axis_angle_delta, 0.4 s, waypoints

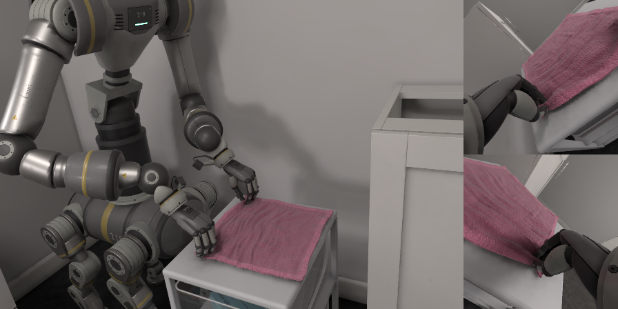R 517 -231 634, 5 0 -100, 100 4 5, 2, tips 13 33 103, 18 47 105, 4 47 105, -11 43 103, -23 45 92. L 490 -2 634, 5 1 -100, -100 -4 -5, 2, tips 13 -33 103, 17 -48 105, 3 -48 104, -10 -44 102, -24 -46 92. Camera 1005 -783 1152, -53 76 -37, 84 53 -12

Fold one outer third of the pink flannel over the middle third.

right position: 0.0 -0.1 2.5; rotation: -0.05 1.00 -0.01 2.1; gripper: 0.0; thumb: 0.1 0.9 -0.3; index: 0.0 -0.4 -0.1; middle: 0.0 -0.1 0.0; ring: 0.0 0.1 0.0; little: 0.0 0.0 0.0
left position: 0.0 0.0 2.5; rotation: -0.03 1.00 0.01 2.1; gripper: 0.0; thumb: 0.0 -0.7 -0.2; index: 0.0 0.6 -0.2; middle: 0.0 0.2 -0.1; ring: 0.0 0.1 0.0; little: 0.1 0.1 0.0
